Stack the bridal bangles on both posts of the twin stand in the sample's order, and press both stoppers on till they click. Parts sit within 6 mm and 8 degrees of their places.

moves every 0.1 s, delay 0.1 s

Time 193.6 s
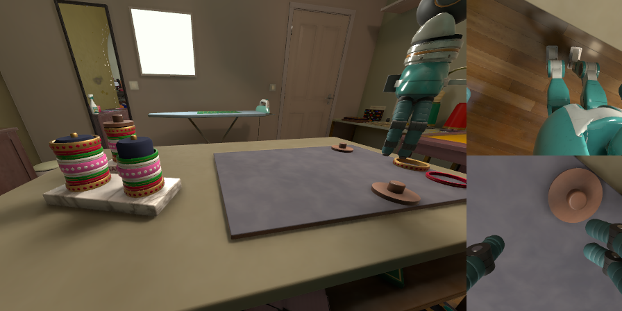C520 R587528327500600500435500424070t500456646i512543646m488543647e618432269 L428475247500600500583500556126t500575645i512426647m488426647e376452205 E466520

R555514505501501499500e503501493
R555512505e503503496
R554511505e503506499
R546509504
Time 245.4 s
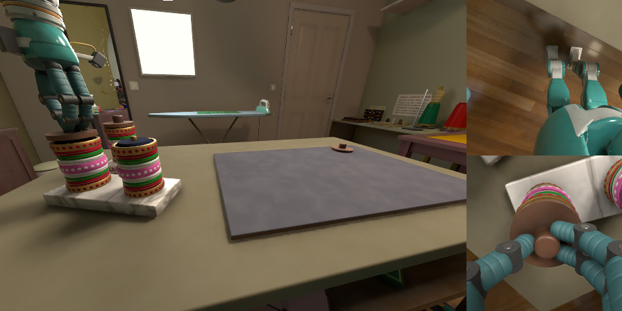C520 R420514321500600500593500464014t500484645i512513646m488516646e494463308 L428476247500600500583500556126t500575645i512426647m488426647e376452205 E466520

R500508501i500494498
R500510500
R500513501t500509497i500492498m500492498
R500515501t500514494i500490496m500489496
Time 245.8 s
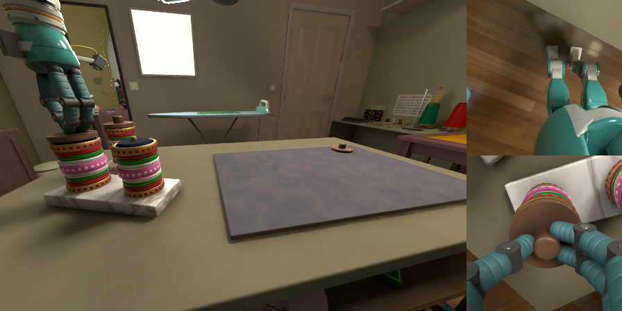C520 R420515321500600500593500464013t500484645i512513645m488515646e494464308 L428476247500600500583500556126t500575645i512426647m488426647e376453205 E466520

R500517501t500519492i500486495m500486495
R500518501t500519491m500485495
Rt500520491i500486495
hold
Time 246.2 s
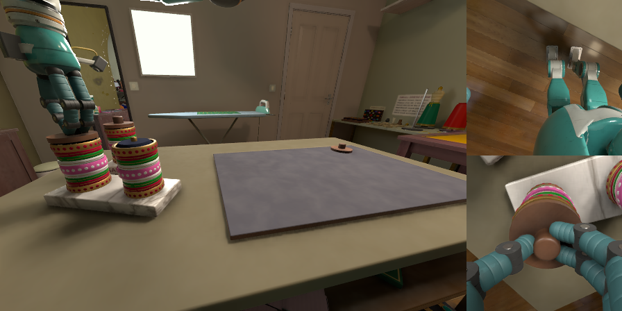C520 R421513324499600501593501464012t500485644i512512645m488515645e496462311 L430474249500600500583500556126t500575645i512426647m488426647e378450208 E466520

hold
R500510501t500514495i500490497m500489497
R500504501t500510496i500493498m500492498
R500500501t500507498i500495499m500494499
R500497501t500505499i500497500m500496500
R500495501t500504500i500497500m500497500
